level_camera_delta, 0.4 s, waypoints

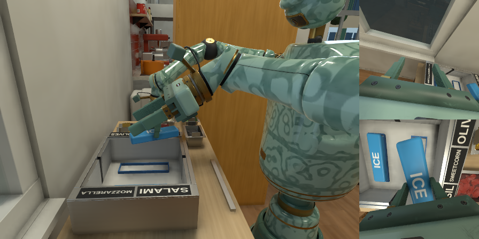R -96 360 837, -13 99 -4, -36 -1 93, 55. L -81 157 418, -86 50 -8, -10 -1 99, 72. Base. Camera 541, 1 34 94, 100 -2 0

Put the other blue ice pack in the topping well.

R455501484499533504490 L500500500
